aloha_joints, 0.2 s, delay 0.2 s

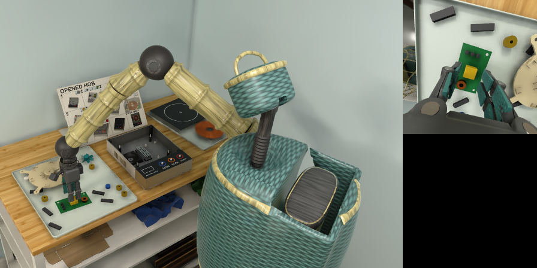R joints 128 -13 23 91 -17 -37 -27, 747 98 63, 0 0 -100, 90 -43 0, 46. Torso joints 684. Base. Camera -215 926 1233, 37 -74 -57, -86 -50 10
[2.232, -0.223, 0.403, 1.594, -0.305, -0.652, -0.466, 0.41, 0.684, 0.000, 0.000, 0.000]

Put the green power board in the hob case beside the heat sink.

[2.210, -0.231, 0.392, 1.584, -0.307, -0.642, -0.462, 0.41, 0.683, 0.000, 0.000, 0.000]
